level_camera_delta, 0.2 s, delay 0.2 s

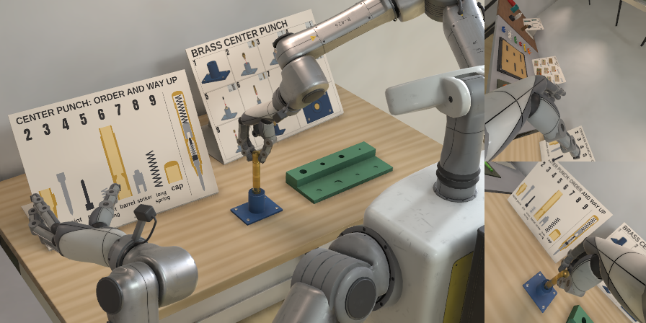R 27 920 1474, 0 100 -1, -81 1 59, 8, tips 17 38 133, 25 64 135, 6 62 135, -11 43 67. L -266 710 1020, -22 -7 97, 97 -13 21, 104, tips 9 10 133, 25 -112 135, 6 -113 135, -11 -113 131. Base. Camera 1072, 0 54 84, 100 1 0

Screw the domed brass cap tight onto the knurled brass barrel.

R497500500501605500492t501519493i498488496m499490496r500501495 L499500500500500500500 B500500500
